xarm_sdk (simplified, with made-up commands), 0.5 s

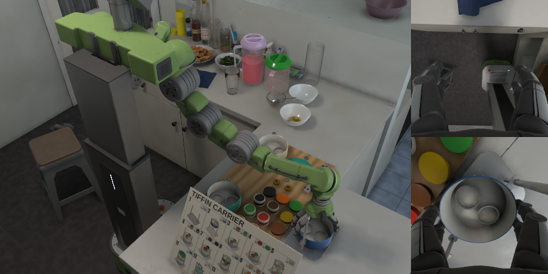R 131 -771 49, 0 -1 -100, 70 -71 0, 126, tips 19 -75 145, 18 70 147, -18 70 147, -18 -75 145. L 459 263 151, 0 0 -100, 0 -100 0, 126, tips 18 74 147, 18 -74 147, -18 -74 147, -18 74 147. Base. Camera -746 -1049 1253, 56 50 -66, 64 -77 -5
right.set_servo_cartesian([131.0, -771.5, 49.5, 179.8, 0.3, 44.6])
right.set_gripper_position(850)
right.move_thumb(18.8, -75.0, 145.2)
right.move_index(18.4, 69.9, 146.8)
right.move_middle(-18.4, 69.9, 146.6)
right.move_ring(-18.4, -74.6, 145.3)
left.set_servo_cartesian([459.1, 263.0, 151.2, -179.9, 0.0, 0.0])
left.set_gripper_position(850)
left.move_thumb(18.4, 74.0, 146.6)
left.move_index(18.4, -74.1, 146.5)
left.move_middle(-18.4, -74.1, 146.5)
left.move_ring(-18.4, 74.1, 146.5)
base.move(0.0, 0.0, 0.0)

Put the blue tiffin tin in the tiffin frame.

right.set_servo_cartesian([131.7, -770.6, 74.1, 179.9, 0.3, 44.9])
right.move_thumb(18.8, -84.2, 140.2)
right.move_index(18.4, 82.9, 141.3)
right.move_middle(-18.4, 85.2, 139.9)
right.move_ring(-18.4, -83.2, 140.8)
left.set_servo_cartesian([459.2, 262.9, 151.2, -179.9, 0.0, 0.0])
base.move(0.0, 0.1, 0.0)
